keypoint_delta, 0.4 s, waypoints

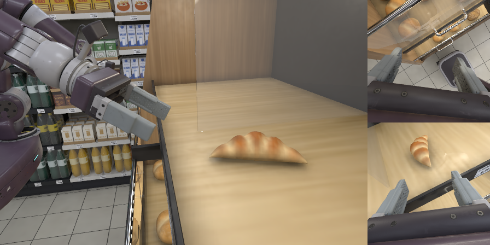R -54 136 386, 85 49 -17, -20 0 -98, 80. L -267 258 851, 40 90 -16, -54 10 -83, 94. Camera 1506, -2 35 94, 100 4 0

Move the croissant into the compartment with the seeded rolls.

R489501499499500500499499500 L500500500501500500501500500
